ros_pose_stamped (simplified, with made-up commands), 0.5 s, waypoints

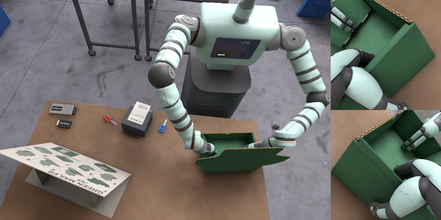R 477 -100 33, 1 -7 -100, -7 99 -8, 36, tips 13 21 104, 18 69 106, 3 70 105. L 460 130 21, -1 17 -98, -7 98 18, 58, tips 13 -6 105, 17 -79 105, 4 -73 105. Base. Camera 849 -314 1023, -52 2 -86, -3 100 4
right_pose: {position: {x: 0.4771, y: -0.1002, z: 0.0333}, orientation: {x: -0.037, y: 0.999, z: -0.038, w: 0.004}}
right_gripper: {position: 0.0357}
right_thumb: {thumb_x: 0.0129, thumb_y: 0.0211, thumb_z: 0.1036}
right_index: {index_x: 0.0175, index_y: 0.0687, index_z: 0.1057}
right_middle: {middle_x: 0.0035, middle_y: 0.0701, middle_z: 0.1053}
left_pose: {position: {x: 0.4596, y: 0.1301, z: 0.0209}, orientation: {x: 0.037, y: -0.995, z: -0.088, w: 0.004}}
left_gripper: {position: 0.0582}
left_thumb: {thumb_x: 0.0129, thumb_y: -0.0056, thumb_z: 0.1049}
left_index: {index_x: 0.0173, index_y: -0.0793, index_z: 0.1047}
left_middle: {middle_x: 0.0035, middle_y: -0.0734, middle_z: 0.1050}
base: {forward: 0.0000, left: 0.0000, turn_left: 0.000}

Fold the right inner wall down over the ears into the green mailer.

right_pose: {position: {x: 0.4783, y: -0.1015, z: 0.0328}, orientation: {x: -0.037, y: 0.999, z: -0.037, w: 0.003}}
right_gripper: {position: 0.0189}
right_thumb: {thumb_x: 0.0129, thumb_y: 0.0227, thumb_z: 0.1036}
right_index: {index_x: 0.0175, index_y: 0.0617, index_z: 0.1046}
right_middle: {middle_x: 0.0034, middle_y: 0.0692, middle_z: 0.1052}
left_pose: {position: {x: 0.4610, y: 0.1305, z: 0.0202}, orientation: {x: 0.037, y: -0.995, z: -0.088, w: 0.005}}
left_gripper: {position: 0.0619}
left_thumb: {thumb_x: 0.0129, thumb_y: -0.0016, thumb_z: 0.1049}
left_index: {index_x: 0.0173, index_y: -0.0762, index_z: 0.1057}
left_middle: {middle_x: 0.0035, middle_y: -0.0746, middle_z: 0.1050}
base: {forward: 0.0007, left: 0.0008, turn_left: 0.000}
